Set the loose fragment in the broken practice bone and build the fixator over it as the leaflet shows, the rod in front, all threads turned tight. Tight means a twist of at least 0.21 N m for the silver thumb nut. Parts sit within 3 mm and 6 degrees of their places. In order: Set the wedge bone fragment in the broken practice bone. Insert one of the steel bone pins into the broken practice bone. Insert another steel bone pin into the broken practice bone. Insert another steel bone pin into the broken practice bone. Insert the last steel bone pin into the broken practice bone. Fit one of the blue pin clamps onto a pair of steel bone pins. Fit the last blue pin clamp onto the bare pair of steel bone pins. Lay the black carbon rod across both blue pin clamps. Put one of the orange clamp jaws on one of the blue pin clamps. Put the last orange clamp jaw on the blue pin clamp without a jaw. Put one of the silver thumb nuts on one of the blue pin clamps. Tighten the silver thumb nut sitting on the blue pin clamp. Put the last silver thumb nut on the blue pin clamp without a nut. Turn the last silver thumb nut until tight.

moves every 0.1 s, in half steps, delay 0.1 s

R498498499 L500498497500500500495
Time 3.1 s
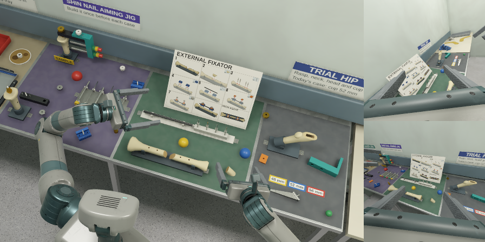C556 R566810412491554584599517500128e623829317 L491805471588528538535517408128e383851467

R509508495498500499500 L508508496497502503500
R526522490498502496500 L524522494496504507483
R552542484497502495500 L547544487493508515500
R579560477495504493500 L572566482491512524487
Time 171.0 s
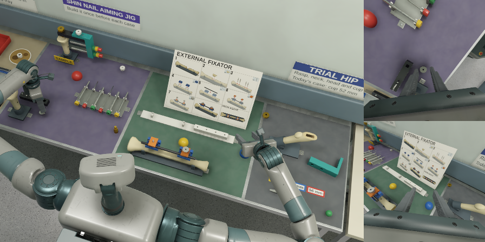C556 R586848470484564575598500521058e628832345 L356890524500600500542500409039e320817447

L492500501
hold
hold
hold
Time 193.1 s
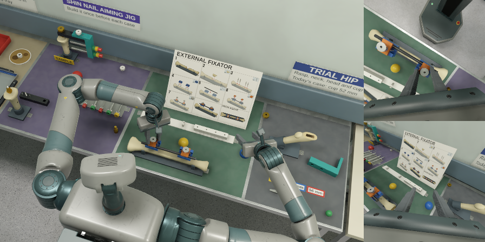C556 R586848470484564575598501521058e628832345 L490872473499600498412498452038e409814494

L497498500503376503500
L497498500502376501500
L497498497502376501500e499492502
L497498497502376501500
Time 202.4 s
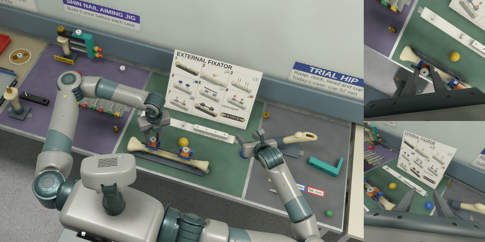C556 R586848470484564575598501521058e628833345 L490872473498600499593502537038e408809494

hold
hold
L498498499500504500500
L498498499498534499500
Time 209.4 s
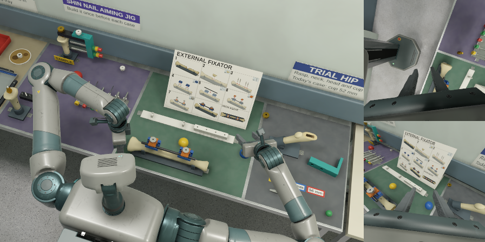C556 R586848470484564575598501521058e628833345 L458848446498600498482501598042e387793490

hold
hold
hold
hold
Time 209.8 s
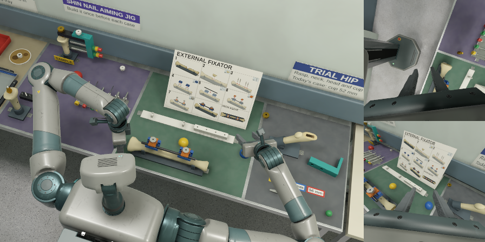C556 R586848470484564575598501521058e628833345 L458848446498600498482501598042e387793490

done
